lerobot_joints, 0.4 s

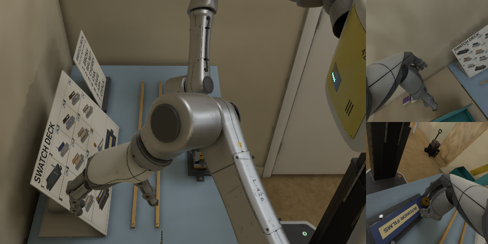R joints 67 50 -104 113 100 -32 -63, 433 -121 62, 2 0 -100, -51 86 -1, 34, tips 15 26 134, 25 77 135, 7 76 135, -11 44 71. L joints 51 64 -25 126 60 -98 56, 618 302 478, 0 0 -100, -100 0 0, 104, tips 9 10 133, 25 -112 135, 6 -113 135, -11 -113 131. Torso joints 922. Base. Camera 527 690 1076, -3 -69 -73, -100 2 2
{"right_j1.pos": 66.7, "right_j2.pos": 50.0, "right_j3.pos": -103.7, "right_j4.pos": 113.0, "right_j5.pos": 100.0, "right_j6.pos": -31.7, "right_j7.pos": -63.0, "right_grip.pos": 33, "right_thumb_x.pos": 14.5, "right_thumb_y.pos": 25.9, "right_thumb_z.pos": 133.9, "right_index_x.pos": 25.3, "right_index_y.pos": 77.2, "right_index_z.pos": 135.5, "right_middle_x.pos": 6.9, "right_middle_y.pos": 75.5, "right_middle_z.pos": 135.1, "right_ring_x.pos": -10.7, "right_ring_y.pos": 43.8, "right_ring_z.pos": 71.4, "left_j1.pos": 50.6, "left_j2.pos": 63.7, "left_j3.pos": -24.7, "left_j4.pos": 125.6, "left_j5.pos": 60.3, "left_j6.pos": -98.3, "left_j7.pos": 56.4, "left_grip.pos": 100, "left_thumb_x.pos": 8.8, "left_thumb_y.pos": 10.0, "left_thumb_z.pos": 133.1, "left_index_x.pos": 24.9, "left_index_y.pos": -112.4, "left_index_z.pos": 134.9, "left_middle_x.pos": 6.5, "left_middle_y.pos": -112.6, "left_middle_z.pos": 135.3, "left_ring_x.pos": -11.3, "left_ring_y.pos": -113.3, "left_ring_z.pos": 131.3, "t1.pos": 922.4, "forward.pos": 0.0, "left.pos": 0.0, "turn_left.pos": 0.0}

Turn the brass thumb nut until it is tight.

{"right_j1.pos": 69.7, "right_j2.pos": 38.3, "right_j3.pos": -99.9, "right_j4.pos": 102.4, "right_j5.pos": 110.4, "right_j6.pos": -63.3, "right_j7.pos": -103.5, "right_grip.pos": 33, "right_thumb_x.pos": 14.8, "right_thumb_y.pos": 25.8, "right_thumb_z.pos": 134.0, "right_index_x.pos": 25.3, "right_index_y.pos": 76.1, "right_index_z.pos": 135.3, "right_middle_x.pos": 6.9, "right_middle_y.pos": 75.1, "right_middle_z.pos": 135.0, "right_ring_x.pos": -10.7, "right_ring_y.pos": 43.8, "right_ring_z.pos": 71.5, "left_j1.pos": 50.5, "left_j2.pos": 63.8, "left_j3.pos": -24.5, "left_j4.pos": 125.6, "left_j5.pos": 60.4, "left_j6.pos": -98.2, "left_j7.pos": 56.3, "left_grip.pos": 100, "left_thumb_x.pos": 8.8, "left_thumb_y.pos": 10.0, "left_thumb_z.pos": 133.1, "left_index_x.pos": 24.9, "left_index_y.pos": -112.4, "left_index_z.pos": 134.9, "left_middle_x.pos": 6.5, "left_middle_y.pos": -112.6, "left_middle_z.pos": 135.3, "left_ring_x.pos": -11.3, "left_ring_y.pos": -113.3, "left_ring_z.pos": 131.3, "t1.pos": 922.2, "forward.pos": 0.0, "left.pos": 0.0, "turn_left.pos": 0.0}
